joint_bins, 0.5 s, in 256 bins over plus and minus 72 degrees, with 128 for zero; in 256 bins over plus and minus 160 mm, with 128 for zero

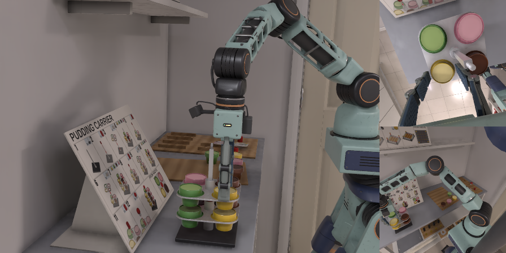R joints -21 52 49 80 -40 66 76, 407 442 139, 0 0 -100, -3 -100 0, 67. Torso joints 406. Base. Camera 368 1407 474, 13 -97 -20, -99 -14 3

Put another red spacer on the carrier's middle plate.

141 115 135 143 132 128 131 124 129 128 128 128
